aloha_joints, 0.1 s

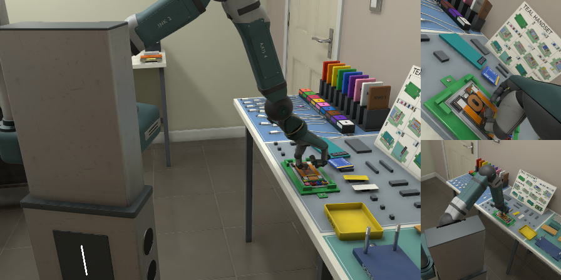R joints 67 50 111 -18 0, 284 -500 20, 0 1 -100, 38 -93 -1, 9, tips 18 31 107, 17 65 109, 6 44 74. Torso joints 678. Base. Camera -832 -452 573, 90 20 -38, 21 -98 -3
[1.177, 0.870, 1.937, -0.307, 0.007, 0.09, 0.018, 0.031, 0.107, 0.017, 0.065, 0.109, 0.006, 0.044, 0.074, 0.678, 0.000, 0.000, 0.000]

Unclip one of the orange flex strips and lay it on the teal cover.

[1.180, 0.876, 1.897, -0.265, 0.013, 0.07, 0.018, 0.031, 0.106, 0.018, 0.064, 0.108, 0.006, 0.043, 0.074, 0.678, 0.000, 0.000, -0.001]
